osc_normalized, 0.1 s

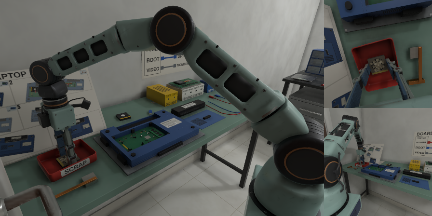R 641 134 23, 0 0 -100, -97 25 0, 55. Base. Camera 122 442 440, 44 -80 -42, -87 -49 3

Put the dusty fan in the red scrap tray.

[0.000, 0.000, 0.000, 0.000, 0.000, 0.000, -0.01, 0.000, 0.000, 0.000]
